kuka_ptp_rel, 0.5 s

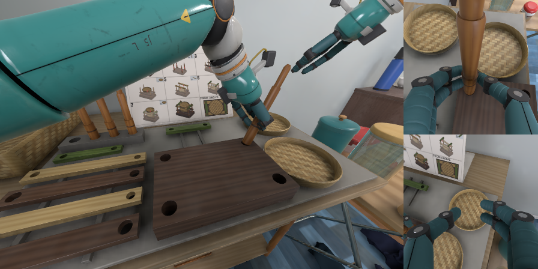R joints 27 79 -8 104 81 -63 94, 521 -406 217, 60 22 -77, 35 -94 0, 29, tips 0 -24 146, 12 23 147, -12 23 147. L joints 68 1 -46 74 -122 73 -109, 438 -231 110, 6 -58 -81, -100 -7 -2, 17, tips 0 16 145, 12 -17 146, -12 -18 146. Torso joints 487. Base. Head -16 33. Camera 194 -24 264, 81 -23 -55, -27 -96 0

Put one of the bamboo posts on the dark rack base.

R: PTP_REL {A1 0.02, A2 -0.08, A3 -0.10, A4 -0.10, A5 -0.02, A6 0.00, A7 -0.07}
R: GRIP(29.9)
L: PTP_REL {A1 -12.78, A2 4.84, A3 3.89, A4 8.78, A5 2.67, A6 -11.06, A7 -8.51}
L: GRIP(1.8)
